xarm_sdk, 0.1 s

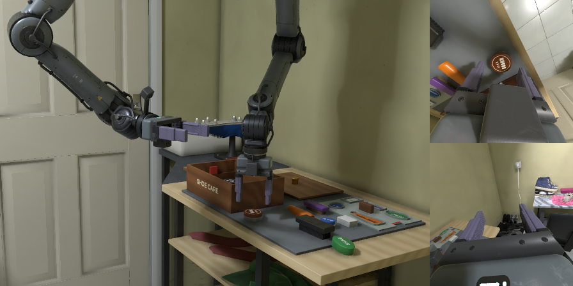R 211 -130 302, 91 42 0, 42 -91 0, 76. L 90 134 71, 0 0 -100, -71 -71 0, 74. Base. Camera 1313 -727 528, -84 50 -20, 51 86 2
right.set_servo_cartesian([211.1, -129.9, 301.7, 165.6, -89.8, 39.4])
right.set_gripper_position(686)
left.set_servo_cartesian([89.6, 134.3, 70.6, -180.0, 0.1, -45.0])
left.set_gripper_position(668)
base.move(0.0, 0.0, 0.0)

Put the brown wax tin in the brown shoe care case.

right.set_servo_cartesian([211.2, -129.7, 301.8, 160.3, -89.8, 44.7])
left.set_servo_cartesian([89.6, 134.2, 66.6, -180.0, 0.1, -45.0])
